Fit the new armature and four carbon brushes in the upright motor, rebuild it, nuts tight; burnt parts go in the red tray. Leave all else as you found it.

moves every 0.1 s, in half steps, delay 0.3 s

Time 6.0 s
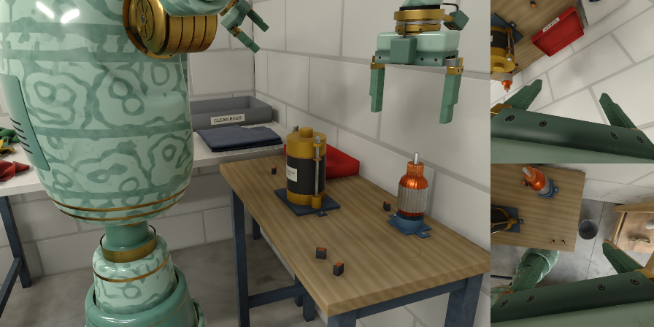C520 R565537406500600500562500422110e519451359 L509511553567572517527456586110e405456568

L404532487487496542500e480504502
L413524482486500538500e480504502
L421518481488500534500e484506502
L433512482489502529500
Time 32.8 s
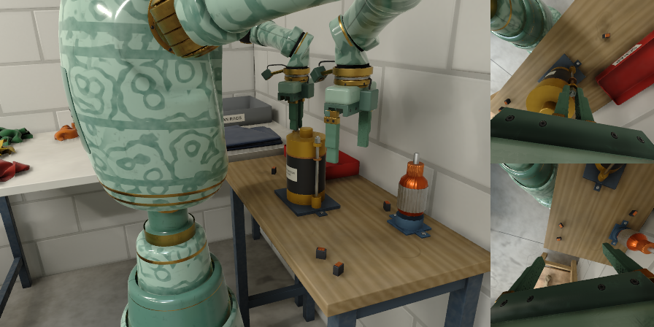C520 R546559425500600500566500575110e538481357 L532567506500600500557500582012e501501570

L500498500502384500500
L500498500502382500500
L500498500502382500500
L500498500502382502500
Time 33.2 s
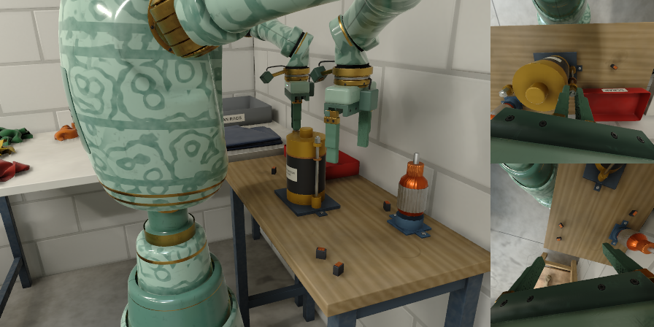C520 R546559425500600500566500575110e538481357 L532567505500600500483500599012e502495569

L500498500502382502500
L500498500502382500500
L500498500502382500500
L498498500502382502500
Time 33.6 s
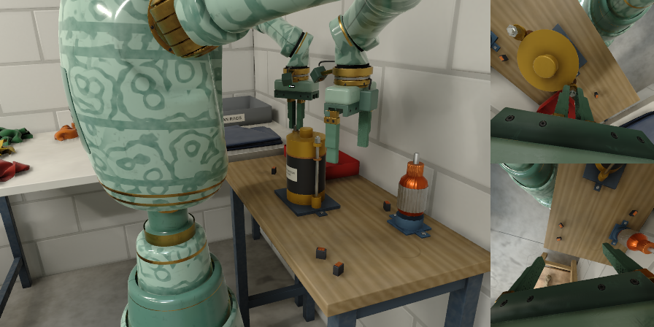C520 R546559425500600500566500575110e538481357 L532567505500600500413500549012e502489567

L498498500502382502500
L498498500502382500500
L498498500502382500500
L498498500500382502500
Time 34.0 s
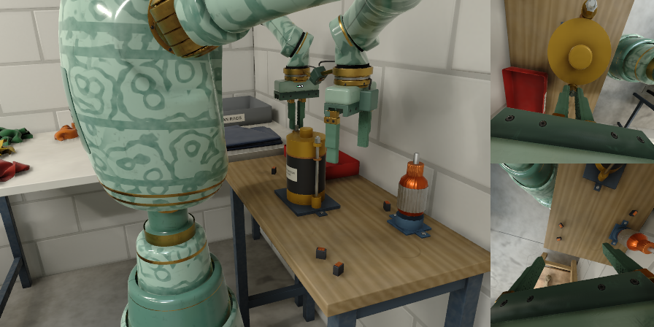C520 R546559425500600500566500575110e538481357 L532567505500600500407500463012e503482564

L498498500500384502500e503458471
L498498500502398500500
L498498500502420500500
L498498500500454502500
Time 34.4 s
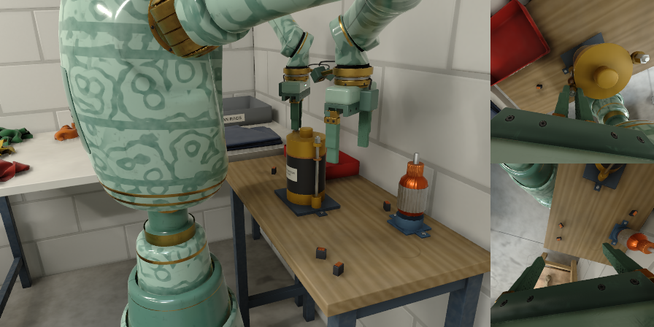C520 R546559425500600500566500575110e538481357 L532567505500600500471500404012e504474561

hold
L498498500500498500500
hold
hold
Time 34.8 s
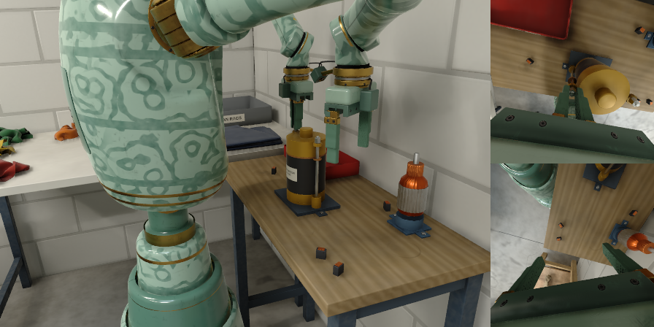C520 R546559425500600500566500575110e538481357 L532567505500600500529500404012e504468556

L498498500500534500511
L498498500500570500500
L498498500500596500500
L500500500500610500500
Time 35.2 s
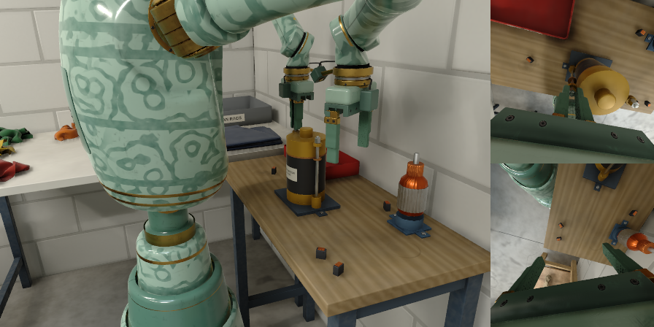C520 R546559425500600500566500575110e538481357 L532567505500600500527500404012e504468556

L500500500498618500500
L500500500498618500500
L500500500498618498500
L500500500500618498500
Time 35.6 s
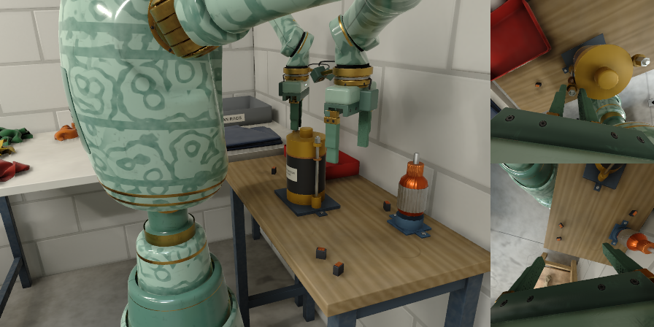C520 R546559425500600500566500575110e538481357 L532567505500600500455500411023e504474560

L498500500500620500500
L498500500500618500500
L500500498498618500500
L500500498498620500500
